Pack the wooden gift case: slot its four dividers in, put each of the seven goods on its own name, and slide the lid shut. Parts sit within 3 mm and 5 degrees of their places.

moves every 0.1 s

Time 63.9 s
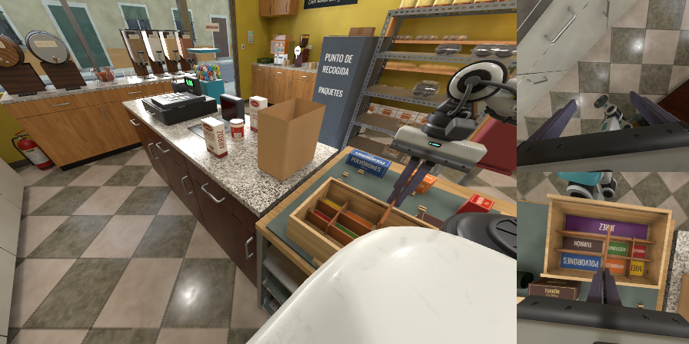C537 R584580323488599488430500571004e627528266 L388596182500600500482500598128e422553119 E460538

R495500497e500498500
Re500499499
hold
hold
hold
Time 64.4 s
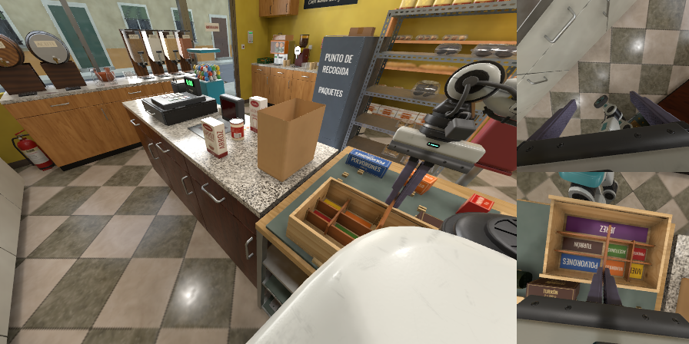C537 R583580323488598488429500571004e627527266 L388597182500600500482500598128e422553119 E460538

hold
R500511501
R500522501
R500526501
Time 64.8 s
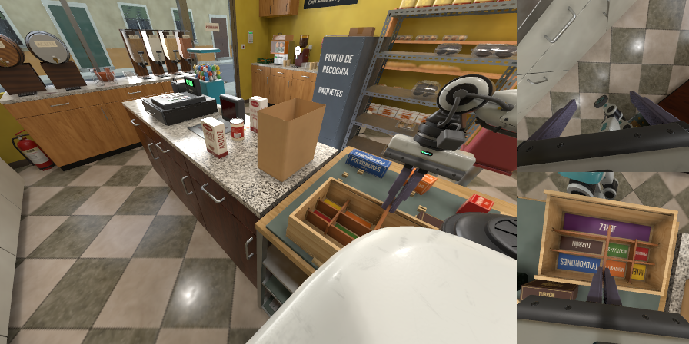C537 R583587323488598487429500571004e627528266 L388597182500600500482500598128e422553119 E460538

R501525501
R501522501
R501518501
R500516500
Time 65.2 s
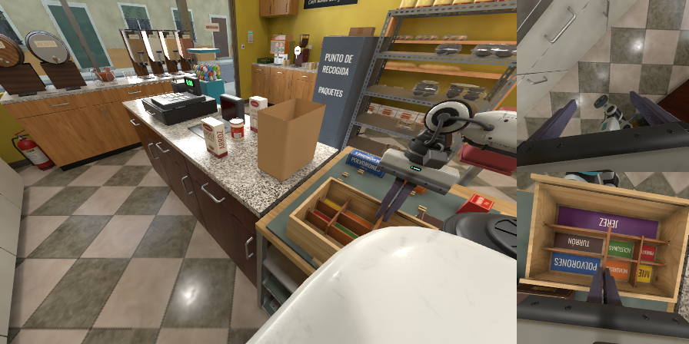C537 R584596323488598487429500571004e627528265 L388597182500600500482500598128e422553119 E460538

R500516500
R500516500e500506502
R500516500e501506500
R500515500
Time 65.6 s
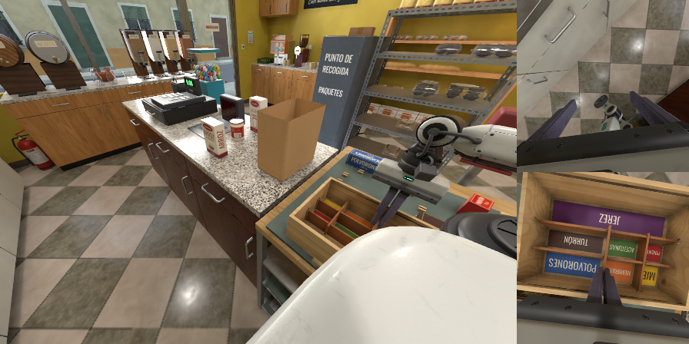C537 R584602323488598488429500571004e627530266 L388596182500600500482500598128e422553119 E460538

R500514500500500500512
R500509500
hold
hold
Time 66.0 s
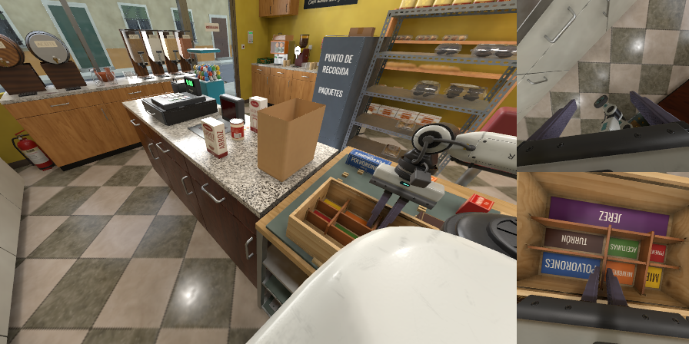C537 R584606323488598487429500571016e627530266 L388597182500600500482500598128e422553119 E460538

hold
hold
hold
R500491500
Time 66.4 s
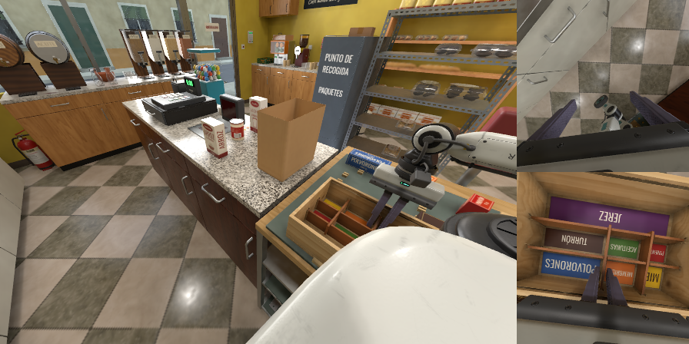C537 R584606323488598487429500571016e627530266 L388597182500600500482500598128e422553119 E460538

R500481500
R500469500
R501459501
R507455506501501499500e499496503
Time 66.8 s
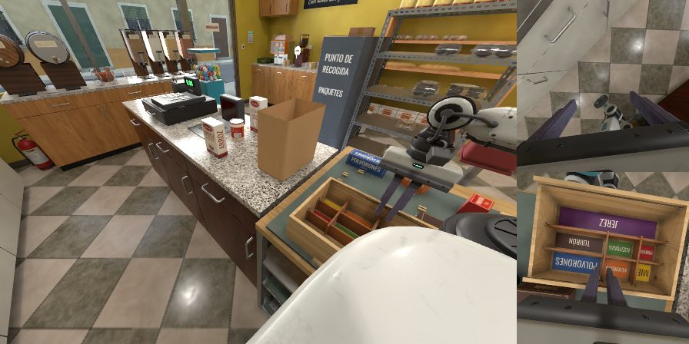C537 R584591324488599488429500571016e627528265 L388597182500600500482500598128e422553119 E460538

R516459513501502498540e500498506
R529476522502503497540e499497510
R540493531504504496540e499498510
R546502535504505495540e499499512
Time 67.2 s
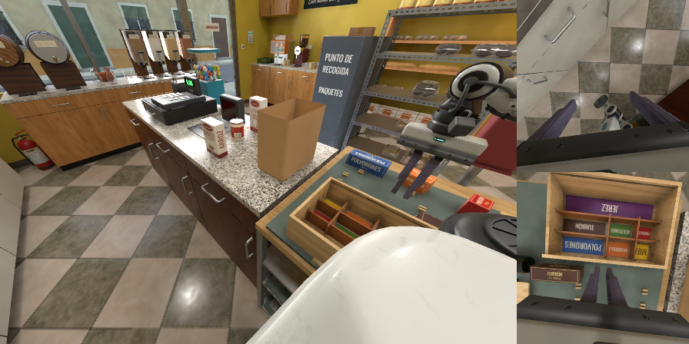C537 R595582333491599492433500574016e627527268 L388596182500600500482500598128e422553119 E460538

R547503535504505495540e499499513
R546503535505505494540e499500513
R546504535505505494540
R547504535505505494500
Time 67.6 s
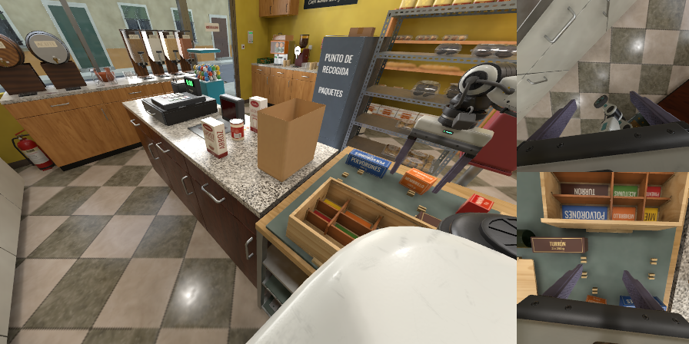C537 R618583350499600499439500579096e626527275 L388597182500600500482500598128e422553119 E460538

R547504535505505493500
R547503536505504493500
R547503536504504493500e493504528
R547503535504505493500e492507530
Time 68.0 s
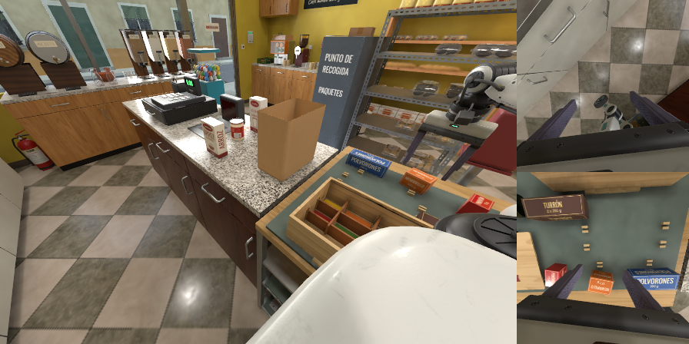C537 R635584363506600504444500583096e624527286 L388597182500600500482500598128e422553119 E460538

R545503534504505493500
R537502528504504494500
R526502519503503495500
R515500511
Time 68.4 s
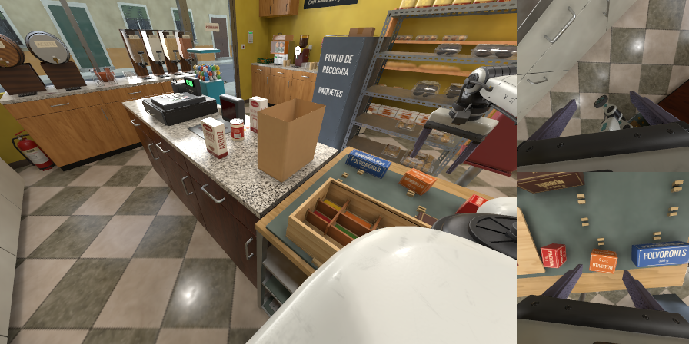C537 R651586375514599508449500586096e619529298 L388597182500600500482500598128e422553119 E460538

hold
R501500501
hold
hold
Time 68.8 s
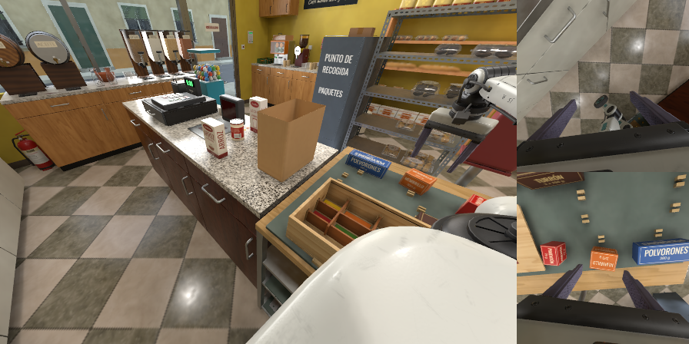C537 R652586375515599508449500586096e619529299 L388597182500600500482500598128e422553119 E460538

hold
hold
R500512500
R500525500
R500530500
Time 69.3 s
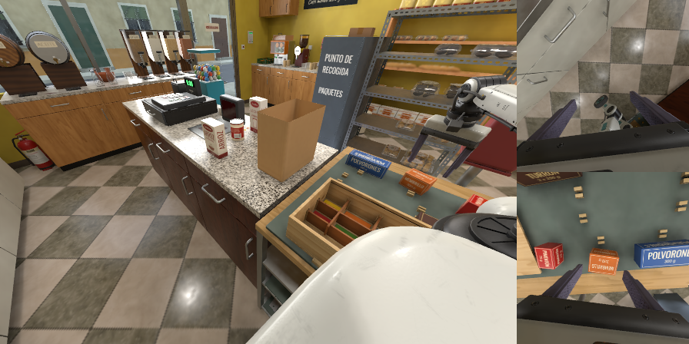C537 R652593375515598508449500586096e619530298 L388597182500600500482500598128e422553119 E460538

R501529500
R500524500
R500517500
R500508500
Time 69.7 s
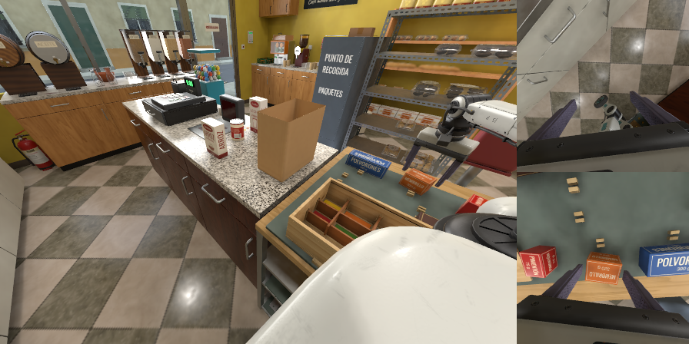C537 R652602375515598508449500586096e619531298 L388597182500600500482500598128e422553119 E460538

hold
hold
R500500500500500500479
hold
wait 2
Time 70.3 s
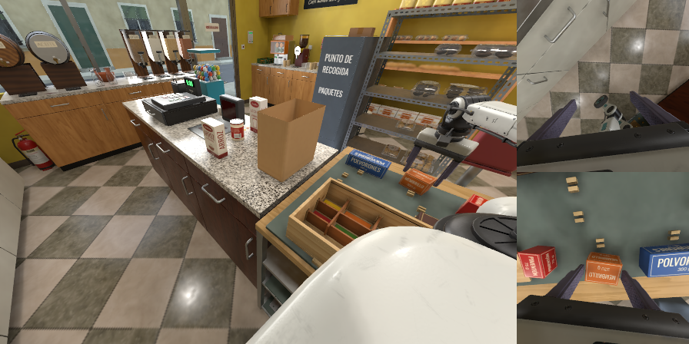C537 R652602375515598508449500586080e619531298 L388597182500600500482500598128e422553119 E460538

hold
hold
R500500500500500500496
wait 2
R500486500e500501498
R499470500e500500499
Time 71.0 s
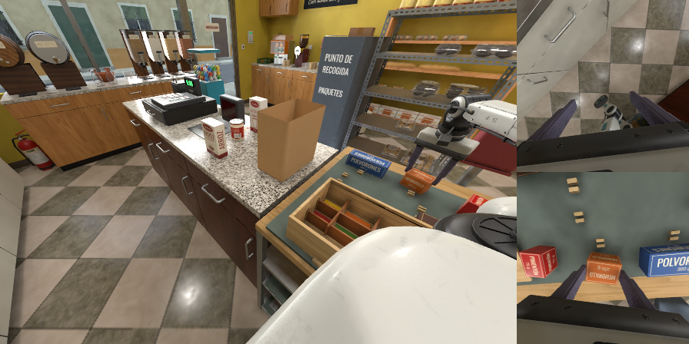C537 R652600375515599508449500586078e619531298 L388597182500600500482500598128e421553119 E460538

R498455497
R494448494
R485451487501499500500
R474460481
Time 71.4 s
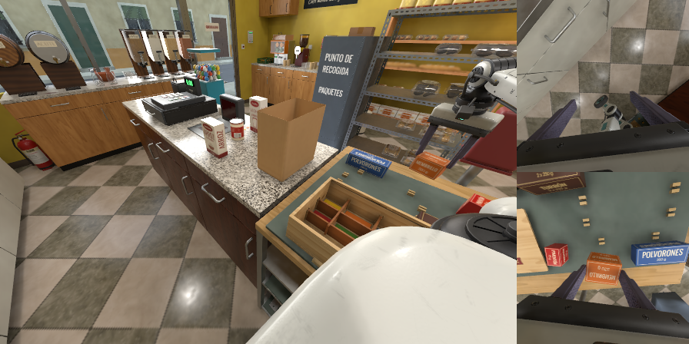C537 R650582373515598508449500586078e620527295 L388596182500600500482500598128e421553119 E460538

R462477476500497500500
R454492474499495501500e509498470
R450500473499495501500e508502473
R450501473500495501500e506501476
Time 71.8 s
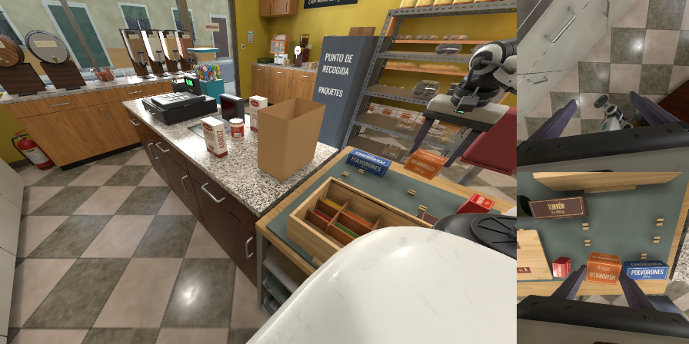C537 R631573362516598510444500583078e624525282 L388596182500600500482500598128e421553119 E460538

R450501473500495501500e505502478
R450501473499495501500e502495483
R449501473499495502500e500488485
R449501473499495502500
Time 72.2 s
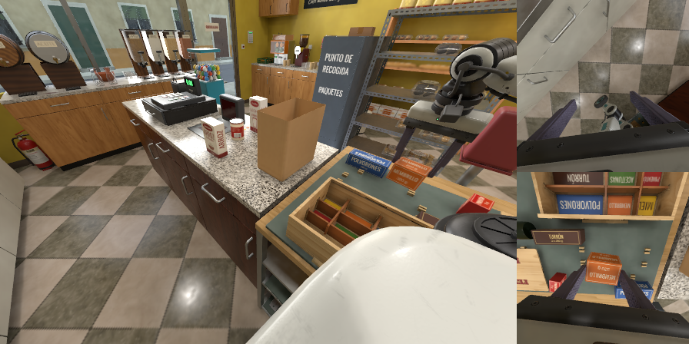C537 R609573350515598511438500578078e625522273 L388596182500600500482500598128e421553119 E460538

R449501473499495501500
R449501473499495501500
R449501473499495501500
R452501474500495501500e497492505
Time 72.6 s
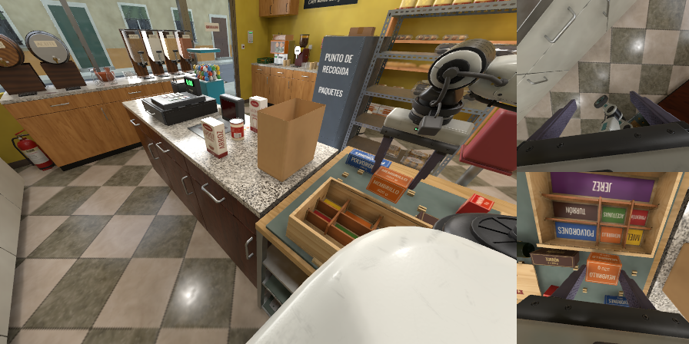C537 R591574340514598512433500574078e625521273 L388597182500600500482500598128e422553119 E460538

R461501479499496501500e497489506
R471501484e498495509
R483500492499499502500
R494500497
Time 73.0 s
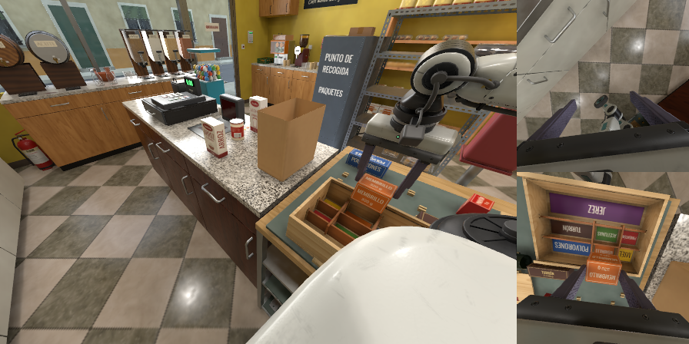C537 R576574332513598512430501571078e624518276 L388596182500600500482500598128e422553119 E460538

hold
hold
hold
hold
hold
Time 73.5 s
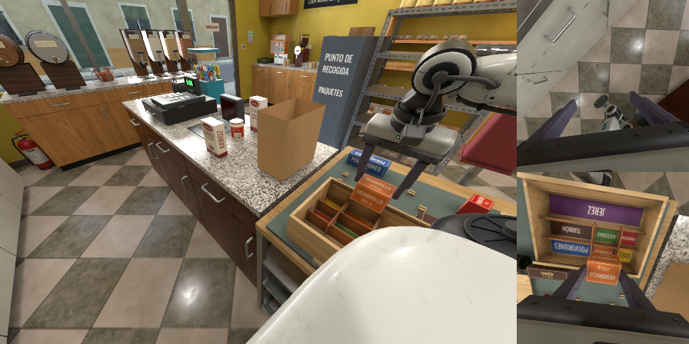C537 R575574331512599512429500571078e624518275 L388596182500600500482500598128e421553119 E460538

R500510500
R499523500
R499531500
R500533500500499500500
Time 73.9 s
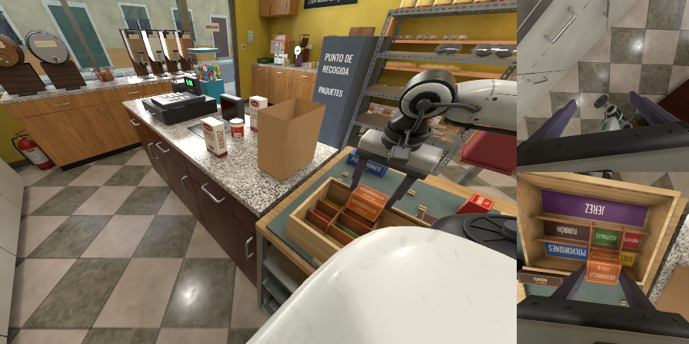C537 R575585332512599512429500571078e624519275 L388596182500600500482500598128e421553119 E460538

R500530500
R500526500
R500520500
R500515499
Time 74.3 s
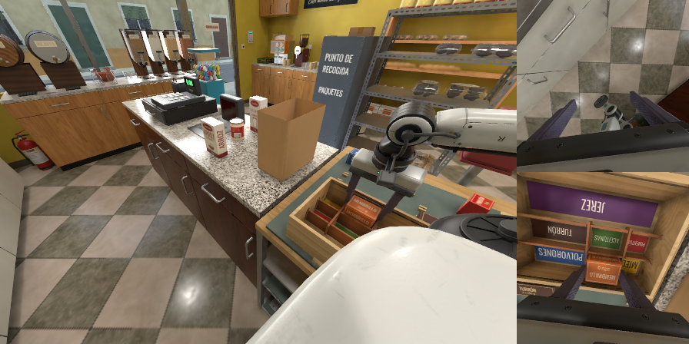C537 R575596332512599512429500570078e624518275 L388596182500600500482500598128e421553119 E460538

R500511500
R500510500500500500510
R500506500500500500506
hold
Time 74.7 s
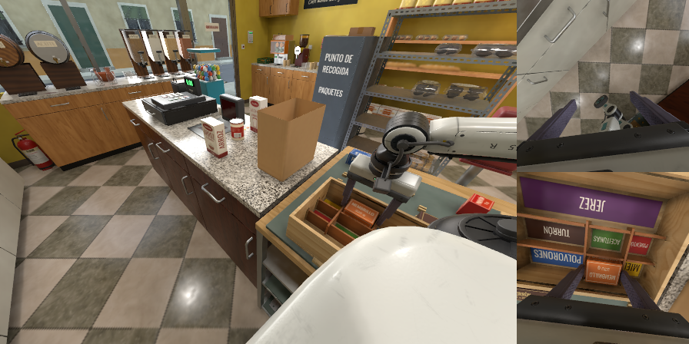C537 R575600332512599512429500570088e624518276 L388596182500600500482500598128e422553119 E460538

hold
hold
hold
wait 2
R500492500
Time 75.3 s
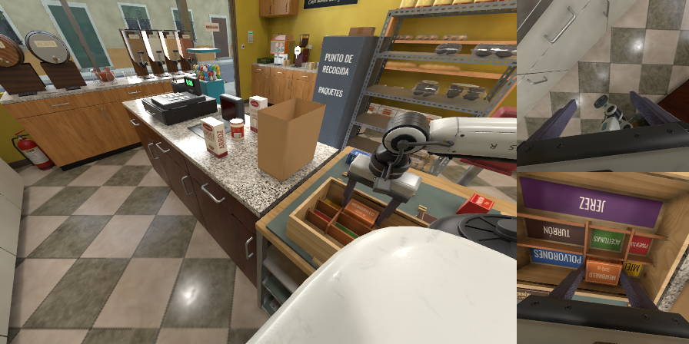C537 R575600332512599512429500570084e624518276 L388596182500600500482500598128e422553119 E460538

R500483500e501503497
R500471500e502503495
R500464500500500500494e501501496
R500467500e500500499
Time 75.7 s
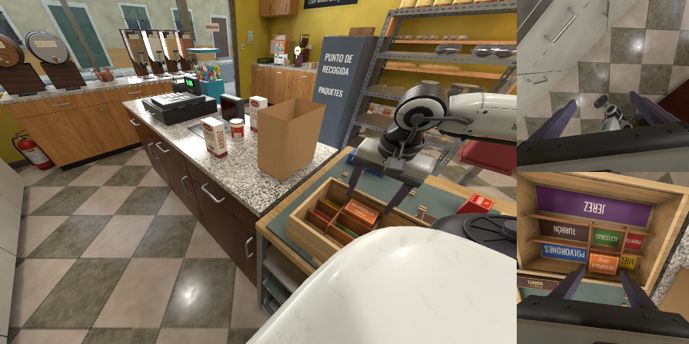C537 R575586332512599512429500570084e624519274 L388596182500600500482500598128e422553119 E460538

R500474500e500500501
R500486500
R500496500
hold
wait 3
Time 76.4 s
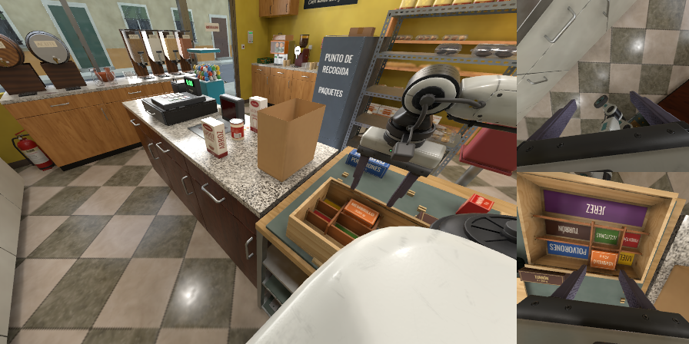C537 R575581332512599512429500570078e624519275 L388597182500600500482500598128e422553119 E460538

B500500498
B500500492
B500500483
B500500474
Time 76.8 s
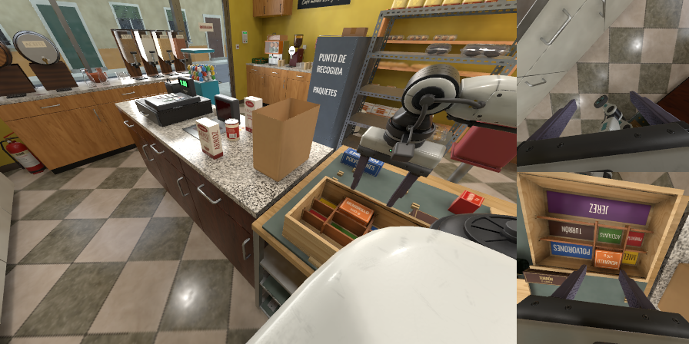C537 R575581332512599512429500570078e624519276 L388597182500600500482500598128e423553118 E460538

R501500500 L500500501 B500500466
B500500458
B500500451
B500500444
